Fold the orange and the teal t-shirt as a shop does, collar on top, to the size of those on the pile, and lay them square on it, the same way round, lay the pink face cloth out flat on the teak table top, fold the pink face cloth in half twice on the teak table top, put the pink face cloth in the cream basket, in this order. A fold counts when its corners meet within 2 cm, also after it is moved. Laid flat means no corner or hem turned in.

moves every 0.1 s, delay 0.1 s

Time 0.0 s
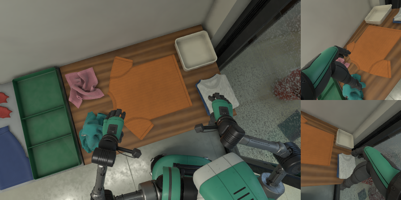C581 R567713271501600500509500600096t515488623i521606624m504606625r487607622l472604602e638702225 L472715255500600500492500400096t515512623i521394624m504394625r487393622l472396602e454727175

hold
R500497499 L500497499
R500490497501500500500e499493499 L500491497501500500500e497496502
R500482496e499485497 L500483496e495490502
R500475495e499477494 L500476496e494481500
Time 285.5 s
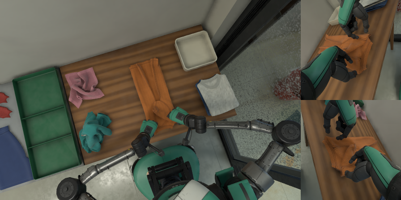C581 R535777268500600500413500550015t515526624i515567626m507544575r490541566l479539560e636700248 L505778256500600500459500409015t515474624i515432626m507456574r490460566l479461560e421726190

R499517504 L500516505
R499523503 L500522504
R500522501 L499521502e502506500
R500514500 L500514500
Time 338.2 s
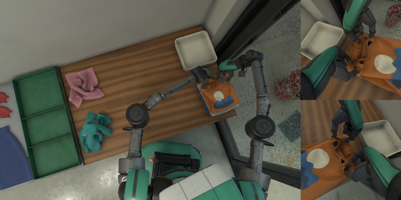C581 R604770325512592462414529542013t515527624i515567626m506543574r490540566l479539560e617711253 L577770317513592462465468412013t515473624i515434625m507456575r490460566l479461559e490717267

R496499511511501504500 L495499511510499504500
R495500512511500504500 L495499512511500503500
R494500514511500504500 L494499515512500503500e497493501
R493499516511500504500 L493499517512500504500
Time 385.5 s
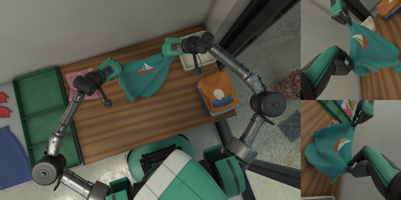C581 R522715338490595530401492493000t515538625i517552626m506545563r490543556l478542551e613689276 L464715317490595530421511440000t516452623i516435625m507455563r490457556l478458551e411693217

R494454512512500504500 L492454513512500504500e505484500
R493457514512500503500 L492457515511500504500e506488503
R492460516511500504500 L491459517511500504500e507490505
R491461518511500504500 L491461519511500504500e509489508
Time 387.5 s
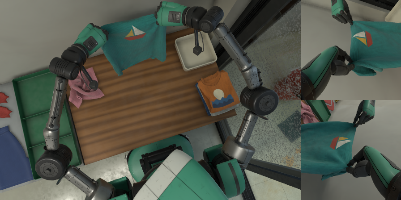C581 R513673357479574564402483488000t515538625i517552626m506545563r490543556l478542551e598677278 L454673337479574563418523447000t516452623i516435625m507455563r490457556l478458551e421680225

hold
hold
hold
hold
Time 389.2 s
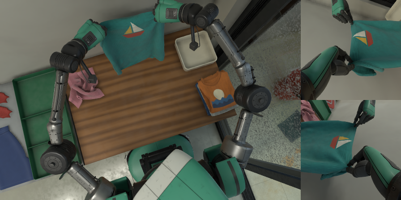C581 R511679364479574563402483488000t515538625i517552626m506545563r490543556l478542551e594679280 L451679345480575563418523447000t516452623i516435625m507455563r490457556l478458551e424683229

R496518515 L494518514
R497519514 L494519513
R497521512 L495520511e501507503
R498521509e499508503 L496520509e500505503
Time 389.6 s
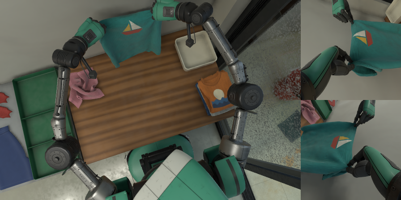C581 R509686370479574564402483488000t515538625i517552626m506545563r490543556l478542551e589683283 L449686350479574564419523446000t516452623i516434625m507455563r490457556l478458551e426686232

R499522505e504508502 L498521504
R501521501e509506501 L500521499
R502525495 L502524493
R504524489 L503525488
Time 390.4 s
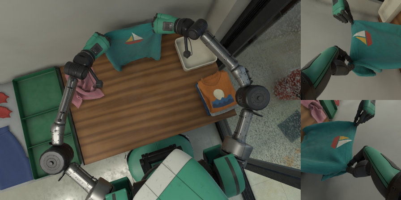C581 R511706366479574564402483488000t515538625i517552626m506545563r490543556l478542551e600690282 L451706345479574564419523446000t516452623i516434625m507455563r490457556l478458551e417694226

R509528474498499499500 L508529473498501499500e484506479
R510529471498499499500e526504489 L509530471498501500500
R511530469498499499500 L510530468498501500500
R512529467 L512530466497501500500
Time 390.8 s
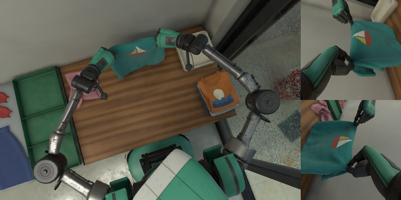C581 R514718355480575562402484488000t515538625i517552626m506545563r490543556l478542551e611693278 L454718335480575563418522447000t516452623i516434625m507455563r490457556l478458551e411697218

R512530465498499499500 L512531464
R512531464 L512531464498501500500
R512531464498499498500 L512531464498501500500
R512531464e521506484 L512532464497501500500
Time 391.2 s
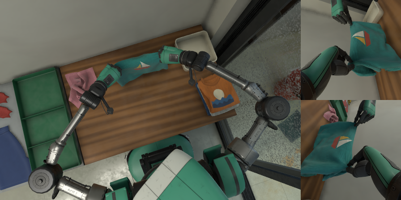C581 R519731341480577561402485487000t515538625i517552626m506545563r490543556l478542551e621696272 L459730321480577561417521447000t516452623i516434625m507455563r490457556l478458551e405700208

R512530465498500498500e519505484 L511531464
R512529466498500499500 L511530466497500500500
R511530467497499498500 L511530467497501500500
R511530469497499498500 L511530469496502500500
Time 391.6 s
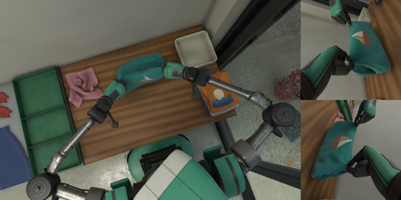C581 R524743327481578559402486487000t515538625i517552626m506545563r490543556l478542551e629699266 L463743307480579559417519447000t516452623i516434625m507455563r490457556l478458551e402704200

R510530471497499498500 L510530470496503500500
R510529471496499498500 L509529471495502500500
R510529471496498498500 L509529471495502500500
R510528472497498498500 L509528472496502500500
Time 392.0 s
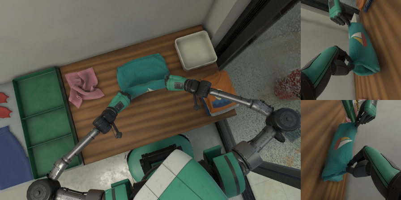C581 R528755315482582555402488486000t515538625i517552626m506545563r490543556l478542551e635704260 L467755294482582555416516449000t516452623i516434625m507455563r490457556l478458551e401708193

R509527473497499498500 L509527473496503500500
R509525474497499498500 L509525474496502500500
R508522475496499498500 L508523475496502500500
R508520476497499498500 L508521476496502500500
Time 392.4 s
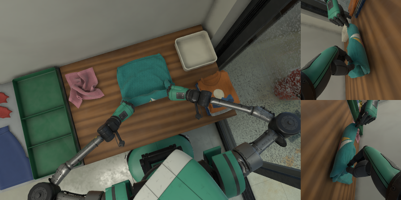C581 R531766304483584551402490484000t515538625i517552626m506545563r490543556l478542551e638707256 L471766284484584551414513451000t516452623i516434625m507455563r490457556l478458551e400712189

R508518477497499498500 L507518478496502500500e499501494
R508517478497499498500 L507516478496502500500
R507514479497499498500 L507514480497502500500
R506512481497499498500 L506512481497501500500
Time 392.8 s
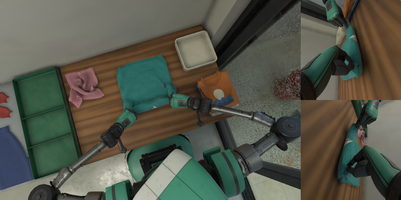C581 R534773295485587548402491484000t515538625i517552626m506545563r490543556l478542551e641709252 L474774275485587547413511453000t517452623i516435625m507455563r490457556l478458551e400713186

R506511482496499498500 L505511482496501500500
R506510483497498498500 L505510483496501500500
R505508485497499498500 L505509485497501499500
R505507486497499499500 L505508486497501499500
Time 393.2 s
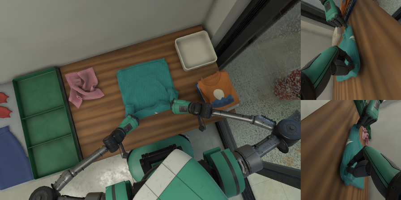C581 R537778287486589544402493482000t515538625i517552626m506545563r490543556l478542551e643710248 L476778267486589543412509453000t517452623i516435625m507455563r490457556l478458551e400714183

R504506487497499499500 L504506487497501500500
R504505489498499499500 L504505489497501500500
R503503493 L502503493
L501501497
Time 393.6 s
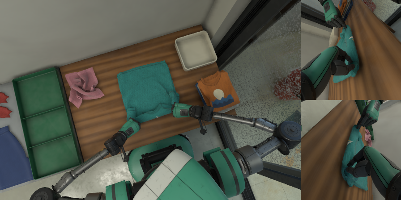C581 R538780283487590541402494481000t515538625i517552626m506545563r490543556l478542551e644711246 L478781263487591540411507454000t517452623i516435625m507455563r490457556l478458551e400715182

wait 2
Rt503523491
Rt502515494i502486494m500500502r500499502l500499501 Lt500495497i501513497m500501503r500501502l500501501
Rt501499498i499504499m500499507r500498505l501499503 Lt499511500i500503499m500502507r500502506l501501503
Rt501487499i498515499m500500508r500496507l501497506 Lt498522502i499497501m500501506r501503507l501502507
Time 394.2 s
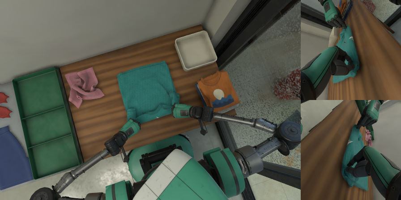C581 R538781282487590541402494481000t515538625i517553626m506545563r490543556l478542551e644711246 L478781262487591540411507454000t517452623i516435625m507455563r490457556l478458551e400715181

Rt501485500i498517499m500500506r500498507l501498507 Lt499523502i499495501m500500508r500502507l501502506
Rt500487501i498515500m500500505 Lt499516501
Rt499495500i499506500r500501503 Lt500506500m500500504r500500502l500500502
Rt500499500i500501500r500500502l500500501 Lr500500502l500500502
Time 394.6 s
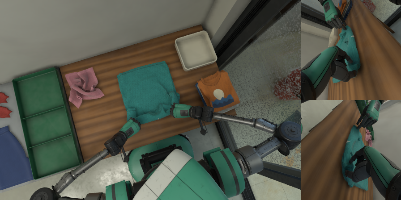C581 R538781282487590541402494481016t515525624i515569625m506544572r490540564l479539558e644711246 L478781262487591540411507454016t515475625i515431626m507457572r490460564l479461558e400715181

Ri500499500
hold
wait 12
R499493501496499498500 L500493501497501499500
R498485502492499497500 L499486503493501498500
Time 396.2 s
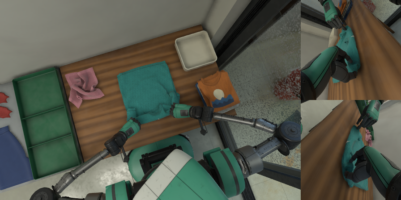C581 R538780282487590541402494481018t515524624i515570625m506544574r490540566l479539559e644711246 L478781262487591540411507454017t515476624i515431626m507457574r490460566l478461560e400715181

R496479504489498495500 L499480506489502497500
R494479506487497495500e489489521 L500479508485503497500
R491479511484497494500 L502479514483504496500
R488481517482497493500 L504481520481504494500
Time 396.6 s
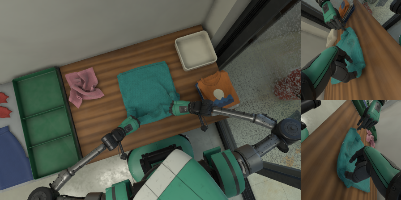C581 R537774283491596528402497479018t515524624i515570625m506544574r490540566l479539559e642709251 L478775264491596528410504456017t515476624i515431626m507457574r490460566l478461560e400711185

R484485522481497493500 L507485526481503494500
R481488526482497494500 L509488530482503494500e512494547
R481492526485498496500 L509492530485503495500
R484495522488499497500 L508495526489502496500
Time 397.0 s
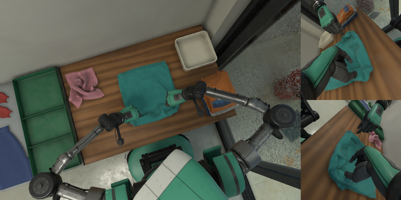C581 R532768290500600503403500475018t515524624i515570625m506544574r490540566l479539559e630703266 L481768272499600503408500460017t515476624i515431626m507457574r490460566l478461560e403708202

R490498513493499498500 L506498515494501498500
hold
hold
L500499499500500500500
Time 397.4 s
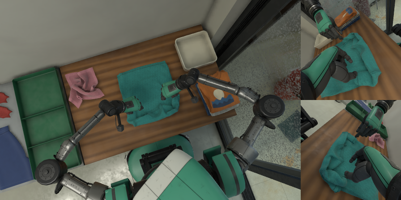C581 R527766296503600491404500473018t515524624i515570625m506544574r490540566l479539559e621703273 L483767279503600492407499462017t515476624i515431626m507457574r490460566l478461560e407708211

hold
hold
R493500499499500499500 L494500512502500500500t500498500i500501500
R485500498497500499500 L487500525504501501500
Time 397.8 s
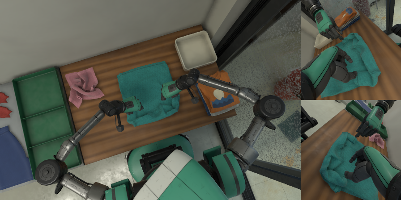C581 R527766296503600492404500473018t515524624i515570625m506544574r490540566l479539559e622703273 L483767279503600492407499462017t515476624i515431626m507457574r490460566l478461560e407708211

R477500497495500498500 L481500536506502502500
R473502497494500498500e474498516 L479501542507502503500e508501515
R470502496493499498500e469498517 L477502547509502503500e510501518
R469503495492499498500e467501516 L477501549510502503500e512502520
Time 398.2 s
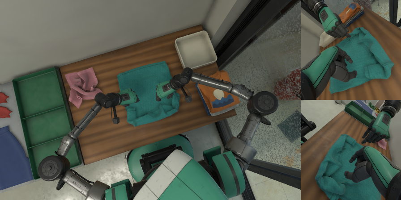C581 R520767295505599486404501473018t515524624i515570625m506544574r490540566l479539559e614702278 L477767292500600498407500464015t515474624i515431626m507457574r490460566l478461560e409710216

R468504493492499498500e467504514 L477502549510503503500e513505520
R468506491493500498500 L479503547510503504500e515506520
R469509490495500498500 L481507543510502504500e515508519
R471511490496500499500 L483510539509501503500e516508518
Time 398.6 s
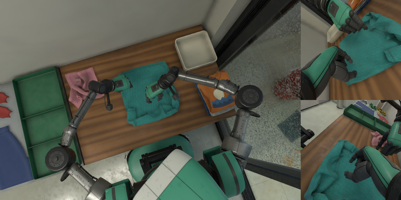C581 R507768292509597475404501472018t515524624i515570625m506544574r490540566l479539559e601703284 L468768312497599511405500468015t515474624i515431626m507457574r490460566l478461560e415711225

R475514490496500499500 L486518533507500502500
R478515490497500500500 L489524529506500502500
R482514491497500500500 L492527522505500502500
R486511493 L494523517505500502500
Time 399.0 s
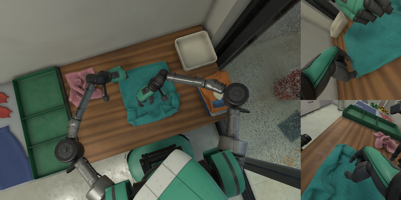C581 R496774288511595470404502471018t515524624i515570625m506544574r490540566l479539559e590707287 L462774326494598521405501469015t515474624i515431626m507457574r490460566l478461560e422716231

R492506496 L497513509
R497502498500501500500
L500499500
hold
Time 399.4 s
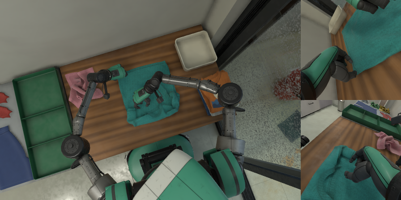C581 R492777286511594468404501472018t515524624i515570625m506544574r490540566l479539559e586709287 L460781331492597525405500469015t515474624i515431626m507457574r490460566l478461560e425720234

hold
R498508497 L503507501
R496516494 L506514502
R497521492 L506518502
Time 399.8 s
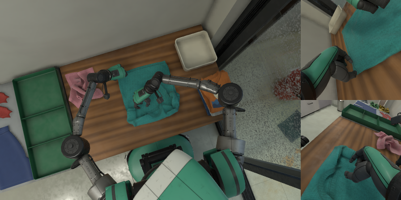C581 R492778286510594468404501472018t515524624i515570625m506544574r490540566l479539559e586709287 L460781331492597525405500469015t515474624i515431626m507457574r490460566l478461560e425720234

R500519493 L502516501
R501512495 L500510500
hold
hold
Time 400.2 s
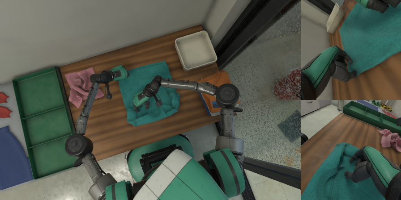C581 R492785283510594468404501472018t515524624i515570625m506544574r490540566l479539559e585713287 L462787332492597525405500469015t514474624i515432626m507457574r490460566l478461560e427723235

Li500501500
Lt501500500
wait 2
R500500502
Re498496501 Lt502500500
hold
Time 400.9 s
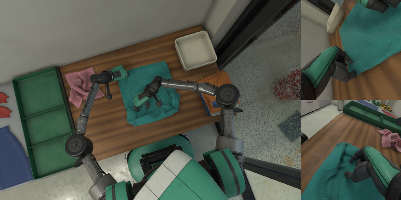C581 R492785283510594468404501472018t515524624i515570625m506544574r490540566l479539559e585713287 L462787332492596525405501469015t514474624i515432626m507457574r490460566l478461560e427723235

Li500501499
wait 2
Lt502500501
L500504500t502495499i501504499r500499499l500500499
L501504500t502489498i502509498m500500497r500500497l501500497
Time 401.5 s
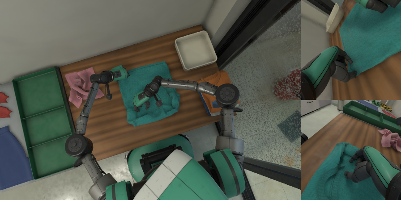C581 R492785283510594468404501472018t515524624i515570625m506544574r490540566l479539559e585712287 L462787332492596525405500469014t514474624i515433625m507457574r490460566l478461560e427723235

L503504501t502485496i502513497
L504503501m500500497r500500497l501499497
R500499500 L504503501i501507498m500500497r500500497l501500497
L503502500t501495499m500500497r500500497l500500498
